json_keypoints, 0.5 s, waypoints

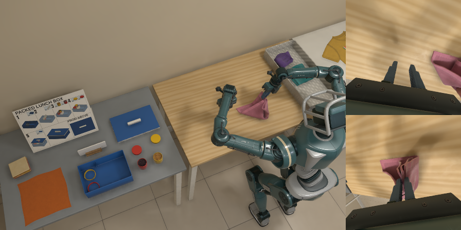R 468 17 924, -1 33 -94, 5 -94 -33, 8. L 471 299 928, 0 0 -100, 3 -100 0, 32. Base. Camera -409 993 2601, 49 -19 -85, -38 -93 -1
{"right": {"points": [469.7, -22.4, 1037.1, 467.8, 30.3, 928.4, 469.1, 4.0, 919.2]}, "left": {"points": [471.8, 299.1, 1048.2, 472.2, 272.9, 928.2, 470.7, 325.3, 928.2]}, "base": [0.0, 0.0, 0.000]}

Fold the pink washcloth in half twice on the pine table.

{"right": {"points": [475.0, -121.3, 979.2, 472.1, -50.5, 881.5, 473.2, -72.7, 868.8]}, "left": {"points": [486.7, 212.9, 1030.4, 487.2, 186.5, 910.5, 485.7, 238.8, 910.3]}}
